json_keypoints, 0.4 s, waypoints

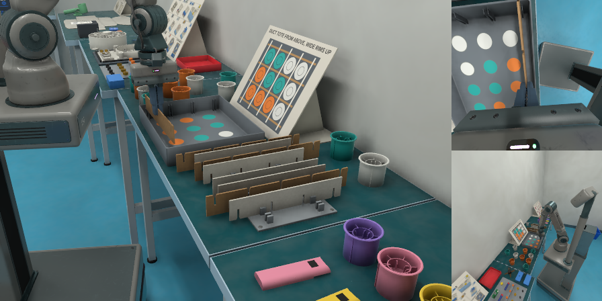R 355 -25 846, 2 -6 -100, -96 -27 -1, 2. Base. Camera 423 -1113 1236, 9 90 -43, 99 -10 -1
{"arm": {"points": [352.0, -18.0, 965.9, 365.3, -21.6, 846.1, 343.9, -27.5, 846.0]}, "base": [0.0, 0.0, 0.000]}

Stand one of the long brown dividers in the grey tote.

{"arm": {"points": [355.3, -21.9, 945.1, 365.5, -22.7, 825.2, 346.2, -28.0, 825.2]}}
